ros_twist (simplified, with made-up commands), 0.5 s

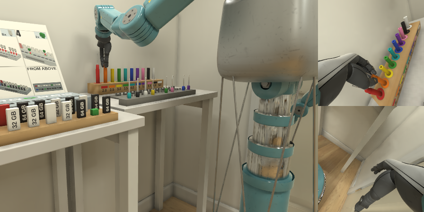R 151 -290 570, 1 0 -100, 100 1 1, 96, tips 15 -12 123, 21 106 124, 4 106 125. L 602 331 927, 2 -1 -100, -96 27 -3, 7, tips 15 -36 124, 24 -58 125, 6 -58 125. Base. Camera -417 802 962, 78 -59 -19, -60 -80 2

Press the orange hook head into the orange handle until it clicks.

right_twist: {linear: {x: 0.000, y: 0.000, z: 0.000}, angular: {x: 0.00, y: 0.00, z: 0.00}}
right_gripper: {position: 0.096}
right_thumb: {thumb_x: 0.000, thumb_y: 0.000, thumb_z: 0.000}
right_index: {index_x: 0.000, index_y: 0.000, index_z: 0.000}
right_middle: {middle_x: 0.000, middle_y: 0.000, middle_z: 0.000}
left_twist: {linear: {x: 0.000, y: 0.000, z: 0.001}, angular: {x: 0.00, y: 0.00, z: 0.00}}
left_gripper: {position: 0.000}
left_thumb: {thumb_x: 0.000, thumb_y: -0.006, thumb_z: -0.002}
left_index: {index_x: 0.000, index_y: 0.004, index_z: 0.000}
left_middle: {middle_x: 0.000, middle_y: 0.007, middle_z: -0.001}
cmd_vel: {linear: {x: 0.000, y: 0.000}, angular: {z: 0.000}}
